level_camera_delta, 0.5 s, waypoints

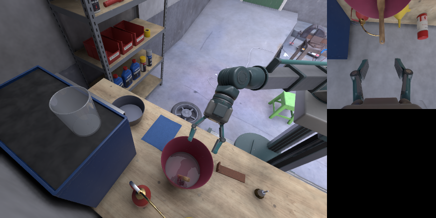R 142 430 197, -41 52 -75, 89 5 -45, 67. Base. Camera 1628, 4 80 60, 100 -5 0

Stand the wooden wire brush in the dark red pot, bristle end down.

done
